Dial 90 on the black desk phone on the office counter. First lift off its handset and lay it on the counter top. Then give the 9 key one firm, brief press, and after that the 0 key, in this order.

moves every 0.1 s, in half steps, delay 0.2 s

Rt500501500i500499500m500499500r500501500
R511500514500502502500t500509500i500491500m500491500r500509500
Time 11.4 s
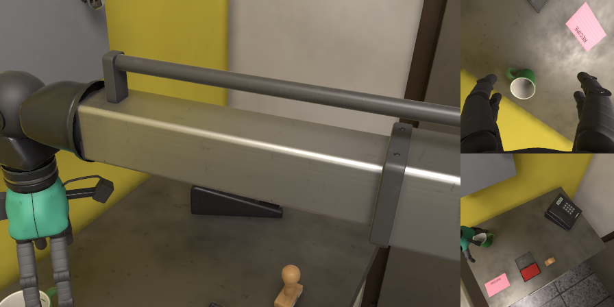C531 R444620372500600500527500404126t518426647i518574647m482574647r482426647e467559362

R525500536500504502500t500512500i500488500m500488500r500512500
R543500560499506504500t500511500i500489500m500489500r500511500
R554500576499506506500t500508499i500490499m500490499r500510499
R561500585499508508500t500506500i500489500m500489500r500511500
R562500587499508508500t500505500i500489500m500489500r500511500
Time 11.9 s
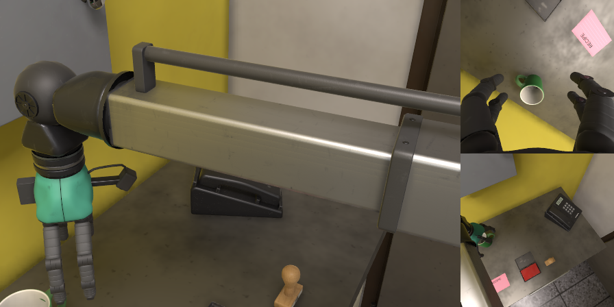C531 R450620381497600500524500403106t518439647i518561647m482561647r482439647e473559369

R561500585499508506500t500506500i500488500m500488500r500512500
R559498585499508506500t500507500i500491500m500491500r500509500
R560498587499508508500t500508500i500496500m500496500r500504500
R562498587499508508500t500508500i500497500m500497500r500503500
R561500585501508506500t500499500i500494500m500494500r500506500
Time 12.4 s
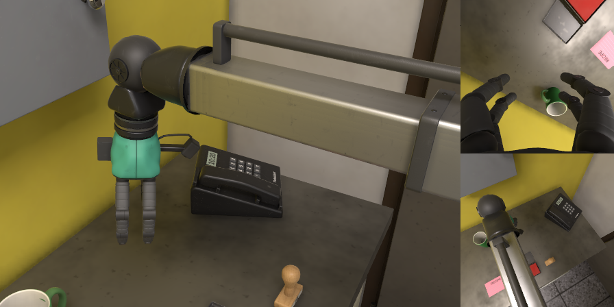C531 R467620405490600499517501401080t518449647i518545647m482545647r482455647e492559391

R559500585501510506500t500509499i500479497m500479497r500521497
R559498585499510506500t500503500i500500499m500500499r500500499
R562498587499508506500i500501500m500501500r500499500
R562498587501508506500t500499500i500511501m500511501r500489501
R560496587499508508500
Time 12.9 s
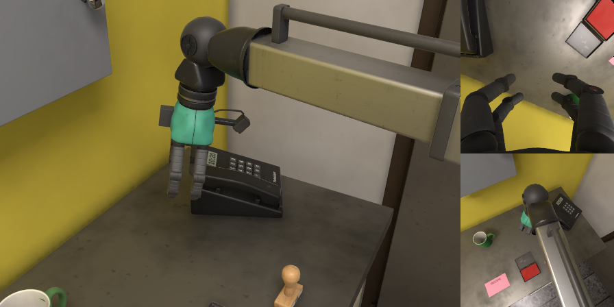C531 R484619430483599499508501400061t518458646i518535646m482535646r482465646e511559411

R561496585499508508500
R562496587501508506500
R559496585499508506500
R559498585499508506500
R553498574501508506500
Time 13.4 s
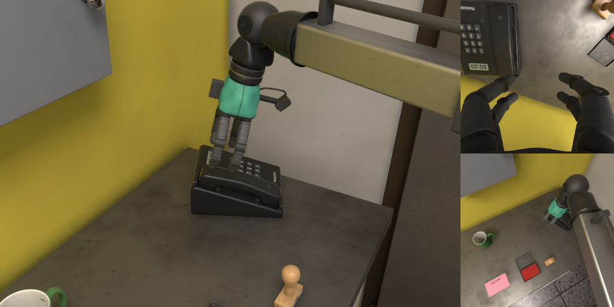C531 R499619451477597500501501400070t518457646i518543646m482543646r482457646e530559433

R540498556501506504500
R524498532500504502500
R508500513
hold
R500500500500500500500
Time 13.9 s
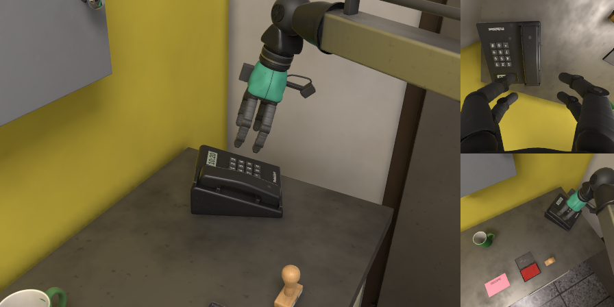C531 R512618469472596501495500400070t518457646i518543646m482543646r482457646e543559448

hold
R494500511
R484500525
R486500525
R494500513
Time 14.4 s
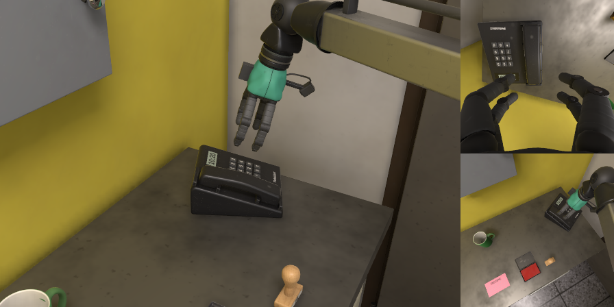C531 R511618471472596502495500400070t518457646i518543646m482543646r482457646e543559449

hold
hold
hold
R500504498
R500514498e500514498
R500528500e500528500
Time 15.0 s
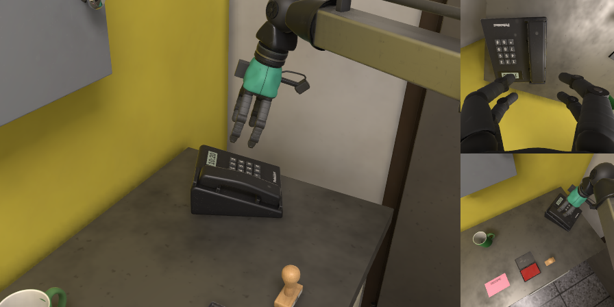C531 R509618474472596502495500400070t518457646i518543646m482543646r482457646e541559453

R500542500e498538500
R500554500e496542501
R500556500e494544501
R500554500e496542501
R500554500e498542500
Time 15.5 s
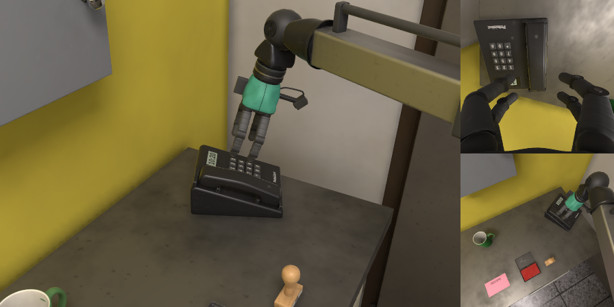C531 R509626474473596502495500400070t518457646i518543646m482543646r482457646e541567452

R500554500e498542500
R500554500e500542502
R500554500e500542502
R500554502e500542502
R500550502e502542502
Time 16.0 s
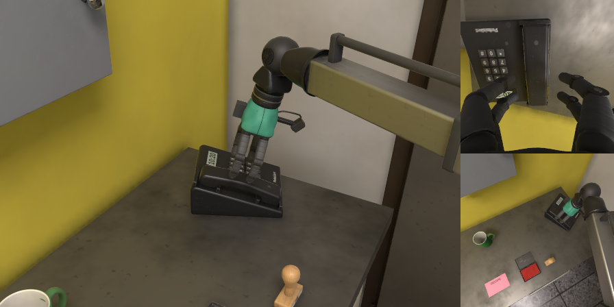C531 R509639474474596501495500400070t518457646i518543646m482543646r482457646e540580452

R500540500e506542499
R500522498e504524499
hold
R500498500
hold
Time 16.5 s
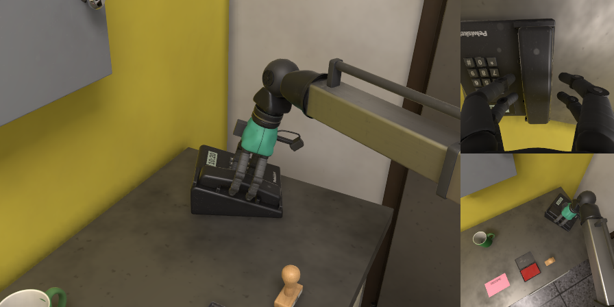C531 R509649474472596502495500400070t518457646i518543646m482543646r482457646e541590452

hold
Rt500505500i500495500m500495500r500505500
hold
Rt500505500i500495500m500495500r500505500
Rt500505500i500495500m500495500r500505500
Rt500505500i500495500m500495500r500505500
Rt500505500i500495500m500495500r500505500
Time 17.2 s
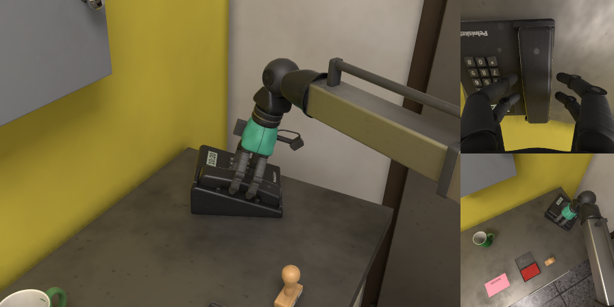C531 R509649474472596502495500400061t518461646i518539646m482539646r482461646e541590452

Rt500505500i500495500m500495500r500505500
Rt500505500i500495500m500495500r500505500
Rt500505500i500495500m500495500r500505500
Rt500505500i500495500m500495500r500505500
Rt500505500i500495500m500495500r500505500
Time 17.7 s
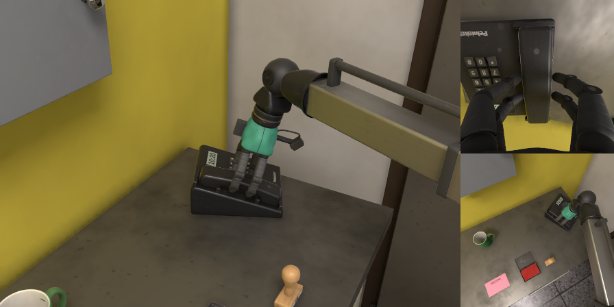C531 R509649474472596502495500400048t518468646i518533647m482533647r482467647e541590452

Rt500505500i500495500m500495500r500505500
Rt500499500i500495500m500495500r500505500
Rt500505498i500493498m500493498r500507498
Rt500514496i500481494m500481494r500519494
Rt500523491i500470487m500470487r500531487
Rt500524491i500468486m500468486r500533486
Rr500532486
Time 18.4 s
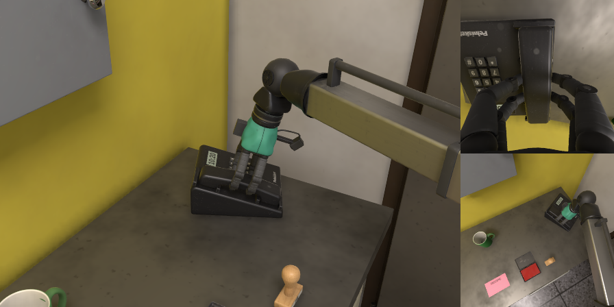C531 R509649474472596502495500400034t518475646i518525646m482525646r482475646e541590452

hold
Rr500531487
hold
R500498500
R500488500e500488500
R500472500e500472500
R500460500e502462500
R500458500e502460500
R500468500e502468500
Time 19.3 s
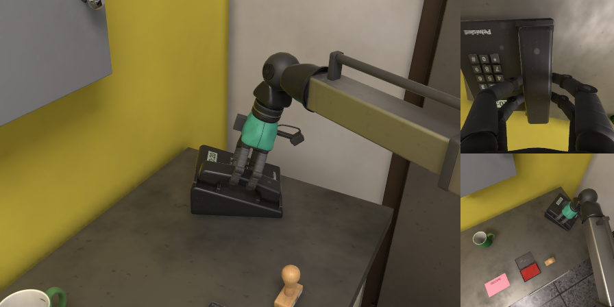C531 R509645474472596502495500400034t518476646i518525646m482525646r482475646e541587452

R502484500e502484500
hold
hold
hold
hold
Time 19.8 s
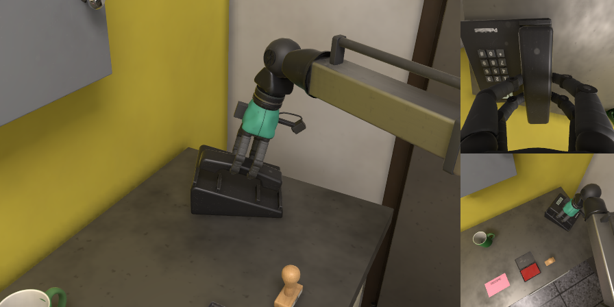C531 R509640474472596502495500400034t518476646i518525646m482525646r482475646e541580452

R496500478500500498500
R492502453499500496500
R490504431500500490500
R488506421499500484500
R485508415498500478500
R486508417499500472500
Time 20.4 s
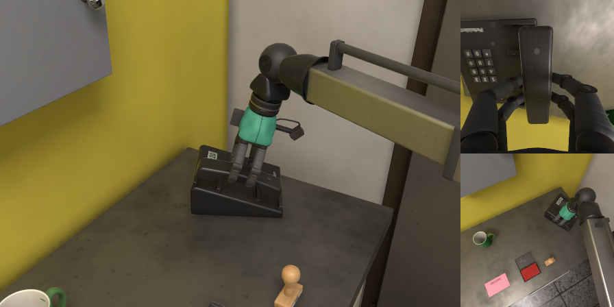C531 R508640464476597501495500400034t518476646i518525646m482525646r482475646e538580444

R486506433500500474500
R490504453498500478500
R496502476
hold
R500498498
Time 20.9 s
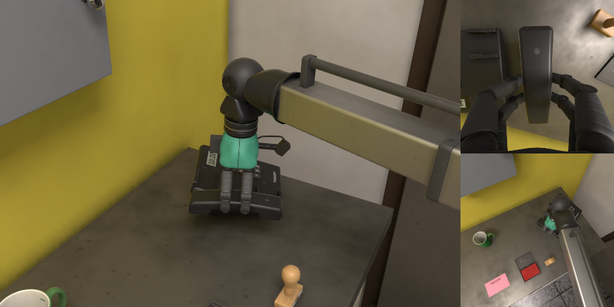C531 R505642446497600501495501400034t518476646i518525646m482525646r482475646e524580427

hold
R500500500
R500510500e498512502
R500526500e498526500
R500542500e498538500
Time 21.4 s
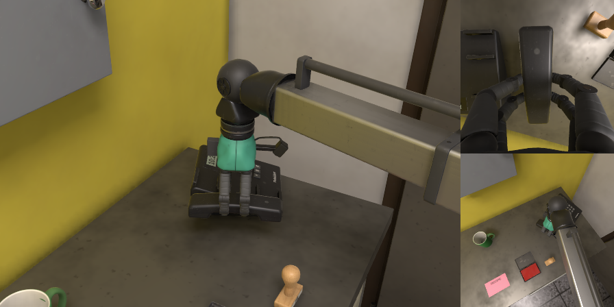C531 R505642444500600500495500400034t518476646i518525646m482525646r482475646e523580426

R500552500e498544500
R500554500e498544500
R500554500e498542500
R500554500e498542500
R500546500e498542500
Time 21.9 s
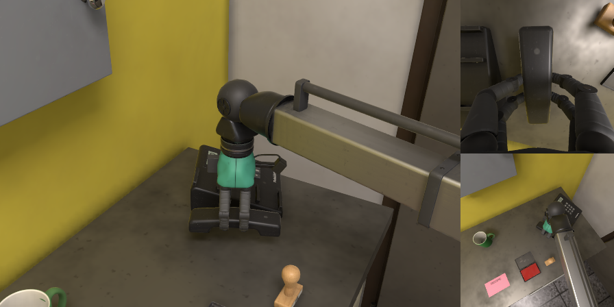C531 R505652444500600500495500400034t518476646i518525646m482525646r482475646e523591426

R500530500e498532500
hold
hold
hold
hold
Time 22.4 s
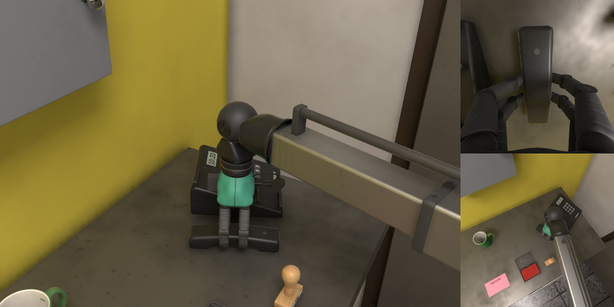C531 R505661444500600500495500400034t518476646i518525646m482525646r482475646e523600426

Rt500517494i500475491m500476491r500524491
Rt500506499i500491498m500491498r500509498
Rt500499500i500501500m500501500r500499500
Rt500498500i500502500m500502500r500498500
R500502500t500497500i500503500m500503500r500497500
Rt500496500i500503500m500503500r500496500
Rt500491500i500508500m500508500r500491500
Rt500493500
Rr500495500
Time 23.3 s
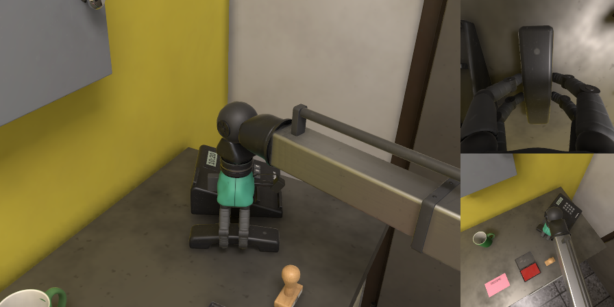C531 R505661444500600500495500400043t518471646i518529646m482529646r482471646e523600426

Rr500498500
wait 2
R500496500t500499500
R500484500e498484500
R500468500e498468500
R500454500e498460500
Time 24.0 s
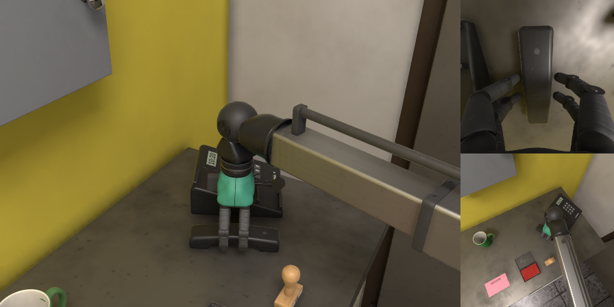C531 R505661444500600500495500400055t518465646i518536646m482536646r482465646e523599426

R500444500e498456500
R500444500e498456500
R500444500e498458500
R500446500e498458500
R500448500e498458500
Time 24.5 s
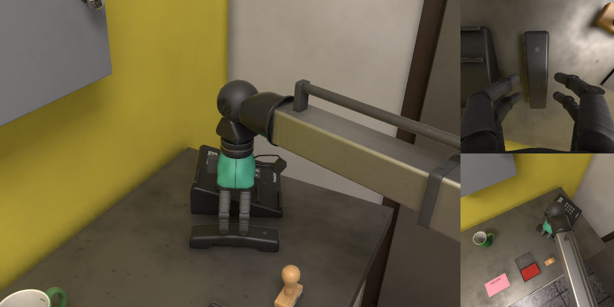C531 R505651444500600500495500400056t518464646i518536646m482536646r482464646e523588426

R500456500e498458500
R500472500e498472500
hold
hold
hold
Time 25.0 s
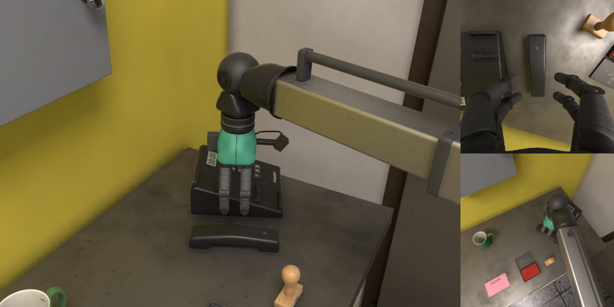C531 R505639444500600500495500400056t518464646i518536646m482536646r482464646e523577426

hold
Rt500501501i500500501m500500501
Rt500514503i500497503m500497503r500503503
Rt500535503i500489506m500489506r500513507
Rt500554495i500478508m500478508r500519508
Rt500559484i500477506m500477506r500524506
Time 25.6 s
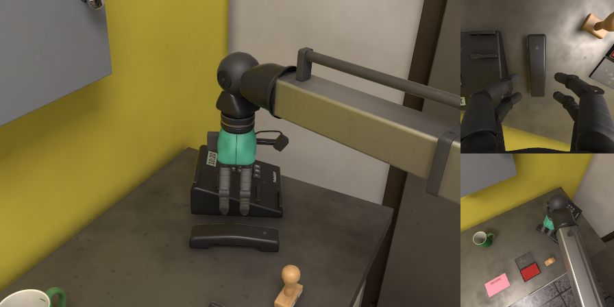C531 R505639444500600500495500400053t518467648i518536647m482536647r482465647e523577426

Rt500542483i500484503m500484503r500518502
Rt500523487i500489500m500492500
Rt500510493i500486499
Rt497508493i500480495m500495496r500505496
Rt490497498i500477482m500493483r500506483
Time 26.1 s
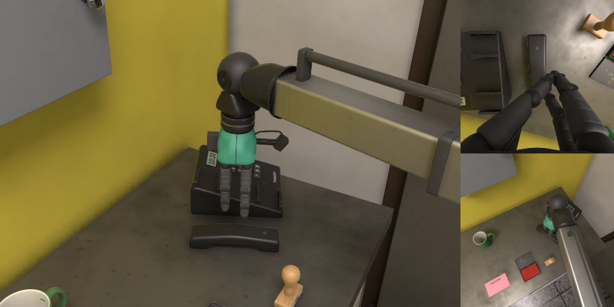C531 R505639444500600500495500400000t518522644i518531658m482513656r482488656e523577426

Rt487486501i500477464m500495466r500501465
Rt485479502i500483457m500503458r500496459
Rt491482502i500489465r500494468
Rt496492499i500501481m500504487r500496487
Rt498498499i500505494m500503495r500496497
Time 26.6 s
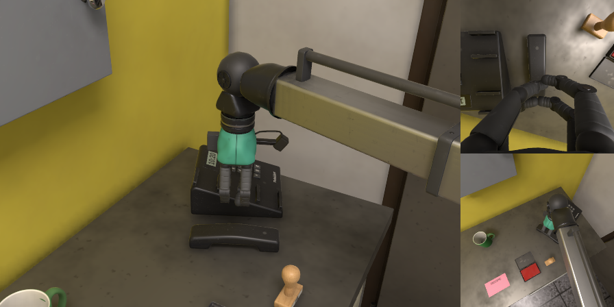C531 R505639444500600500495500400000t507511645i518514638m482506633r482494633e523577426

Rt499500500i500503497r500498498
R501500506t500501500
R505500530501500504500r500500498
R512500557499500508500i500500499
R516500582500500510500t500500501
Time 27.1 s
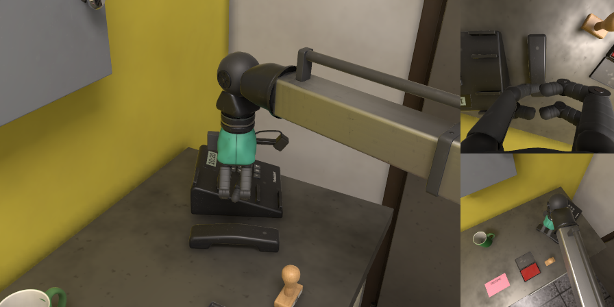C531 R505639444500600500495500400000t500499646i518512610m482511609r482489609e523577426

R519500598502500512500i500499499
R520498604500500514500
R520496604501500516500
R518496604502500514500
R520496604502500514500
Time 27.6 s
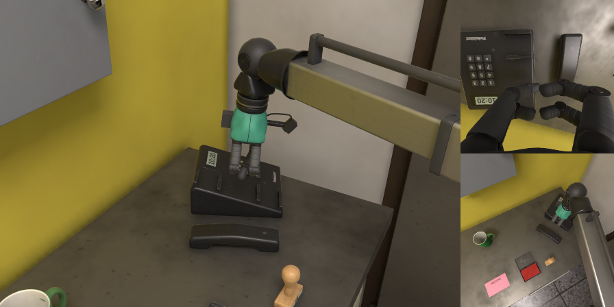C531 R509639467489599500495500400000t500500647i518511608m482511609r482489608e531578447

R520494604500500514500
R519494598500500514500
R513496577502500512500
R511496553501500508500
R505496528
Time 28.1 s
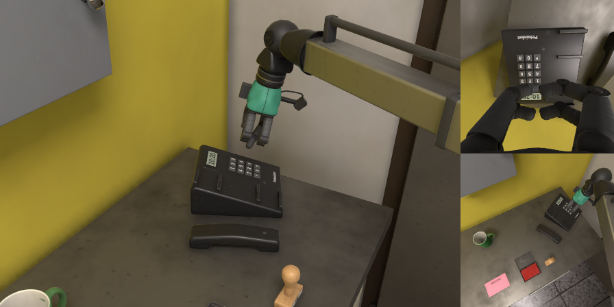C531 R514637493477597501495500400000t500500647i518511608m482511609r482489608e542577474

hold
R500500500
hold
hold
R500508500e502508498
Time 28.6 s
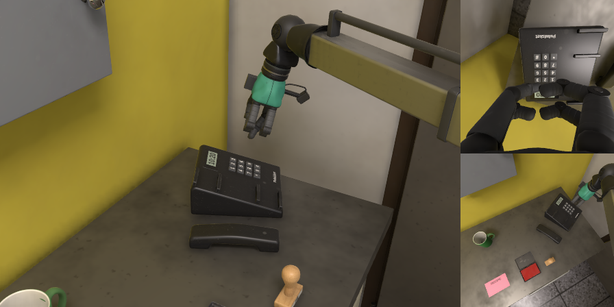C531 R515637503472596501495500400000t500500647i518511608m482511609r482489608e545577481

R500524500e502524498
R500540500e500538498
R500552500e498544498
R500556500e496544499
R500554500e498542498
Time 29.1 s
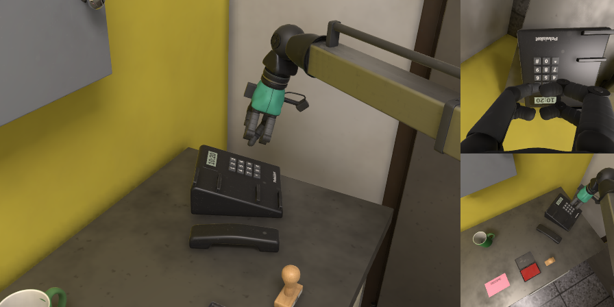C531 R515641503473596501495500400000t500500647i518511608m482511609r482489608e545582481

R500550500e502542498
R500538500e506540499
R500520500e506522499
hold
R496502499500500500500
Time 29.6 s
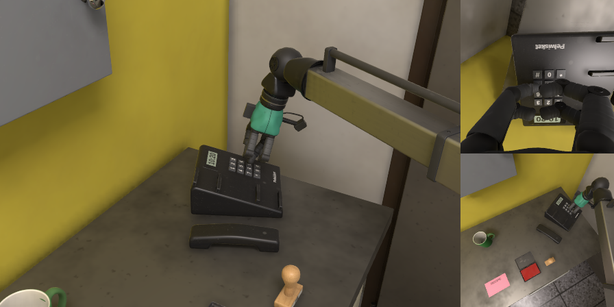C531 R515654503472596502495500400000t500502645i518511608m482511609r482489608e545595481

R498502498t500497502
hold
Rt500497502
R496494501t500496502e498492498
R496484501t501496503e498482498
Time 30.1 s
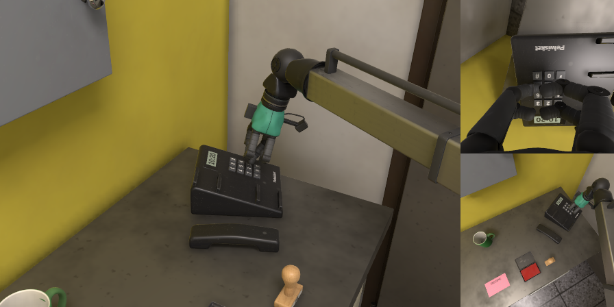C531 R516654503472596502495500400000t500502646i518511608m482511609r482489608e546595481

R498478500e498478498
R500484500t500499501e500484498
R500494500t500502499
hold
hold
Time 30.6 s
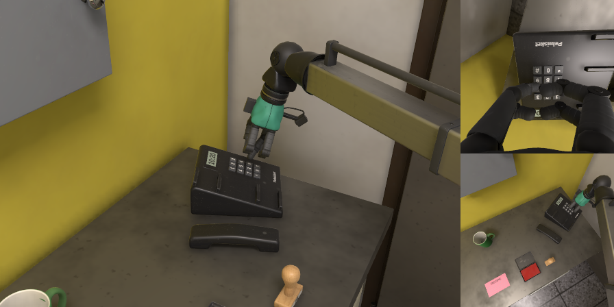C531 R515650503472596502495500400000t500498648i518511608m482511609r482489608e545591481

R503500495
R519500479
R530500464
R524498474
R507500491
hold
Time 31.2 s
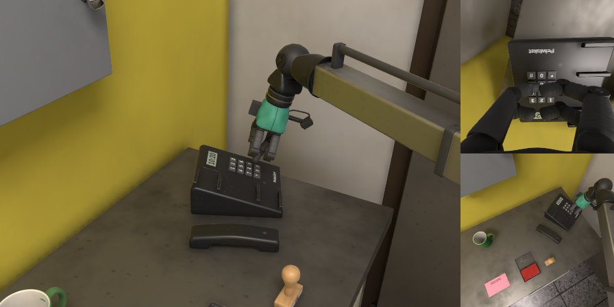C531 R519650499472596502495500400000t501500647i518511608m482511609r482489608e549591476

hold
hold
R500510500e500510500
R500522500e500522500
R500528500e500528500
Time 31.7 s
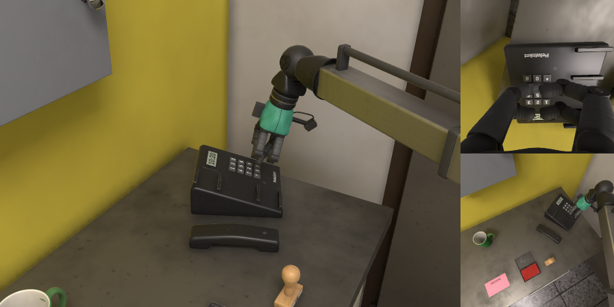C531 R520651498472596502495500400000t501500647i518511608m482511609r482489608e550591475

R500522500e500522500
hold
hold
hold
Rt501498501
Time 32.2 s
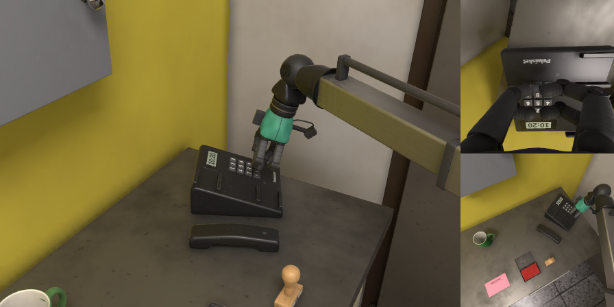C531 R520655498472596502495500400000t500502646i518511608m482511609r482489608e550597475

hold
R498500498t501497501
R498490498e498488498
R498474500t501497502e498472500
R498456500e502462500
R500446500t500501500e506456499
R500444500e506456499
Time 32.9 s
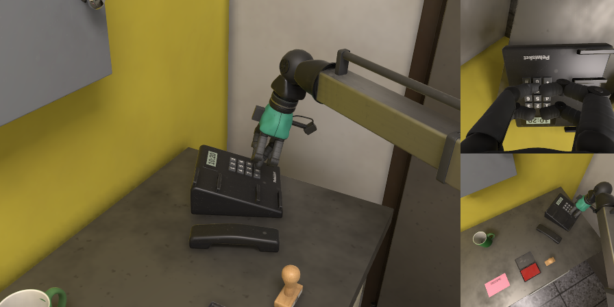C531 R520653498472596502495500400000t501499647i518511608m482511609r482489608e550594475

R500444500e504458499
R500446500e502458500
R500448500e500458500
R500454500e498458500
R500466500e494464501
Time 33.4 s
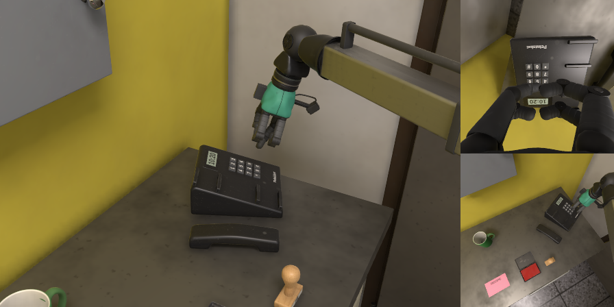C531 R520640498471596502495500400000t501500647i518511608m482511609r482489608e550581475

hold
hold
hold
hold
hold
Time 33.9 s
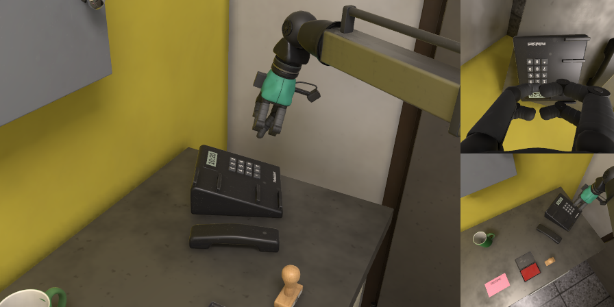C531 R520633498472596501495500400000t501500647i518511608m482511609r482489608e550574475

Rt501494502i500502506m500501506r500499506
Rt505474507i500513526m500513525r500487526
Rt510454506i500539538m500539537r500461538
Rt514441499i500556530m500556530r500444530
Rt511455495i500549513m500549513r500451513
Rt506471493
Rt504488495i500510498m500510498r500490498
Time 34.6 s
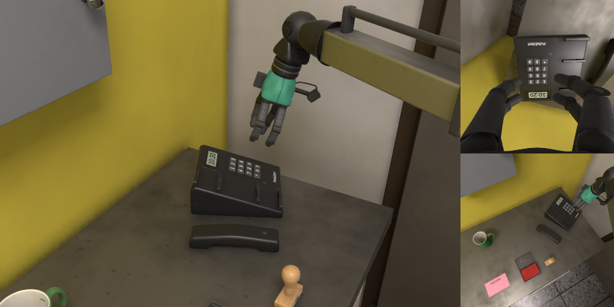C531 R520633498472596502495500400075t510455654i518546646m482546646r482454646e550574475

hold
Rt502498499
hold
hold
hold
